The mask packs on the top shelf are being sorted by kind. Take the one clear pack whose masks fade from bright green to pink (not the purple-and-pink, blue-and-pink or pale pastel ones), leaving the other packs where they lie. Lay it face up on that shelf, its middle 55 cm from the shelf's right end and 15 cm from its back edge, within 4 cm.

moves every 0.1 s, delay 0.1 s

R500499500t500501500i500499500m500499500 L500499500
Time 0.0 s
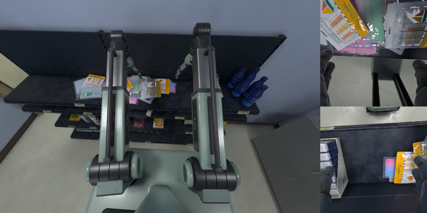C557 R545611382500600500400500506126t500425646i512574647m488574647e545561359 L449622393500600500600500494126t500575645i512426647m488426647e451570370

R497501500501502501500t500512500i500488500m500488500 L495499500
R492504499502504502500 L487499500
R484509499504508504500t500511499i500489499m500489499 L476499501
R476513498507512506500t500507499i500490499m500490499 L465500502
R470516498509516508500t500506500i500489500m500489500 L456500502
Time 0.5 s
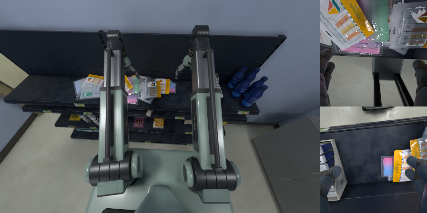C557 R541614382497600503401497513105t500438646i512560647m488560647e544562357 L444622393500600500600500494126t500575645i512426647m488426647e448570370

R466518498509517508500t500506500i500488500m500488500 L453499502
R465518498509518509500t500506500i500488500m500488500 L452499502
R465519498510518509500t500507500i500488500m500488500 L453499503
R466519497510518509500t500508500i500488500m500488500 L453499503
R466519497510518509500t500509500i500488500m500488500 L453499502
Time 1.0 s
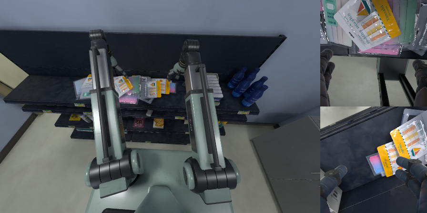C557 R526622381488597520409481537078t500447646i512543647m488543647e536571347 L422622395500600500600500494126t500575645i512426647m488426647e430570372

R465519497510518509500t500509500i500488500m500488500 L459499502
R465519498510518509500t500509500i500488500m500488500 L468499501
R465519498510518509500t500509500i500494500m500494500 L480499501
R466519498510518509500t500511500i500495500m500495500 L490499500
R465520497508518509500t500512500i500496500m500496500
